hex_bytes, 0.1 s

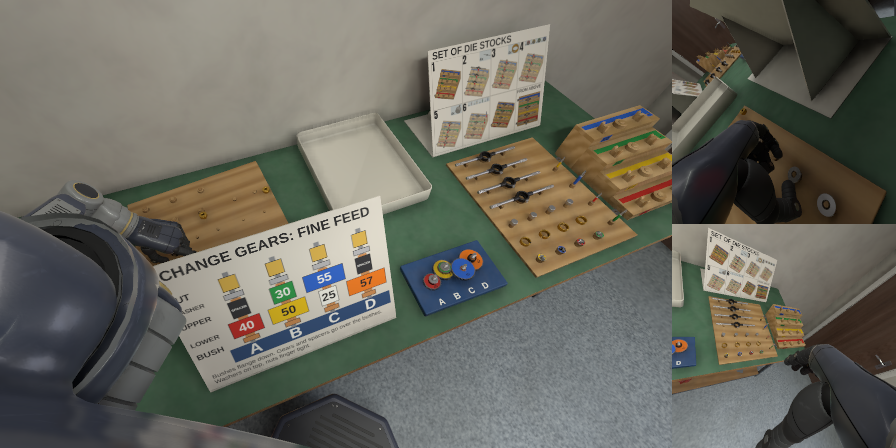R 527 288 135, 0 100 0, 40 0 92, 96, tips 15 -12 123, 21 106 124, 4 106 125, -13 107 122, -28 104 102. L -379 698 367, 1 100 -1, -100 1 0, 18, tips 17 -24 107, 17 -70 108, 7 -44 74, -10 -41 66, -21 -39 60. Base. Head 24 56. Camera 739, 0 83 56, 100 0 0

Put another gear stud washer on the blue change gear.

800800800800800800000800800800800800800800800800800800800800800800802807859800800800CD4800800800800800800800800800800800800800800800800800800800800
